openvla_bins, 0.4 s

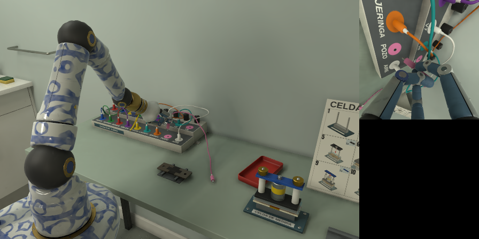R -47 4 1245, 65 34 67, 47 -88 0, 9, tips 0 22 117, 7 -4 140, -8 -3 140. Base. Camera 626, -5 -91 -41

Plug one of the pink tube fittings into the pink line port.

131 147 137 129 129 127 22 128 128 128 128 128 128 128 128 128 128 128 128
